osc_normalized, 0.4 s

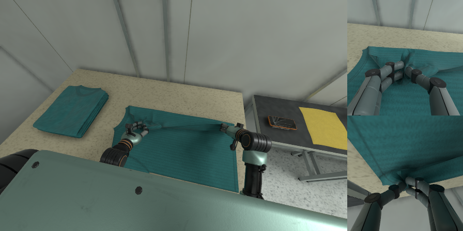R 478 -207 48, 63 15 -76, -5 99 15, 0, tips 0 -7 142, 12 9 145, -12 8 144. L 386 240 70, 88 -4 -48, -2 -100 4, 1, tips 0 8 142, 12 -11 145, -12 -10 145. Base. Head 12 57. Camera 119 14 648, 53 11 -84, 20 -98 0

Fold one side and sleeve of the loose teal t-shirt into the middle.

[-0.008, 0.002, -0.048, 0.012, -0.054, 0.000, 1.00, 0.000, 0.000, 0.000, 0.000, 0.000, 0.000, 0.000, 0.000, 0.000, -0.027, 0.002, -0.127, -0.013, -0.074, -0.007, 1.00, 0.000, 0.000, 0.000, 0.000, 0.000, 0.000, 0.000, 0.000, 0.000, 0.000, 0.000, 0.000, 0.000, 0.000]
